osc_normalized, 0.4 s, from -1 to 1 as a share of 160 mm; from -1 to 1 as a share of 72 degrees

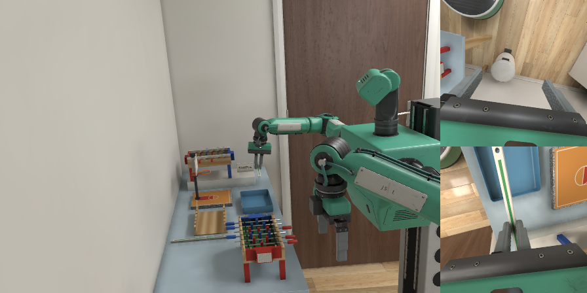R 408 -568 908, 13 -2 -99, 99 -10 14, 11. L 395 435 1072, 0 0 -100, 0 100 0, 110. Base. Camera 665 1196 1550, -4 -96 -28, -99 7 -9

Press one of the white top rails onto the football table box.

[0.177, 0.665, 0.044, -0.001, 0.021, 0.010, 0.99, 0.000, 0.000, 0.000, 0.000, 0.000, 0.000, -1.00, 0.000, 0.000, 0.000]
